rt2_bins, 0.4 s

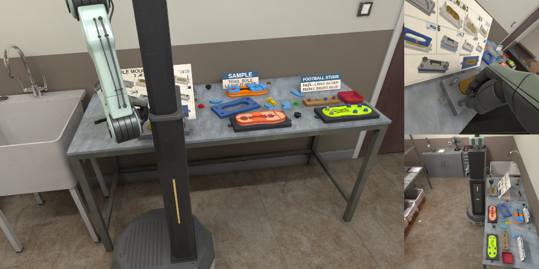R 31 -222 102, -2 0 -100, -86 -51 2, 5, tips 19 44 149, 31 69 150, 8 68 150, -13 52 67. Base. Camera -174 1000 825, -7 -82 -57, -99 11 -4

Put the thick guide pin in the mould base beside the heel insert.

0 128 127 121 128 128 128 255 128 128 128 128 128 128 128 128 128 128 128 128 128 128 128
